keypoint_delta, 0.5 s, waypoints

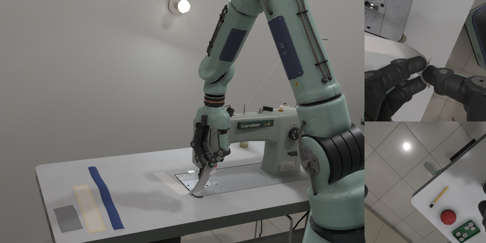R 695 399 1338, 0 100 0, -93 0 37, 152, tips 0 -92 177, 15 90 178, -15 90 178. L 107 512 1231, 0 100 1, 73 1 -69, 0, tips 0 8 174, 15 -8 176, -15 -9 176. Camera 1427, 1 30 95, 100 -4 0

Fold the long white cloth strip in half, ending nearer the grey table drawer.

L415409472497499494503499500t500494498i500506498m500506498
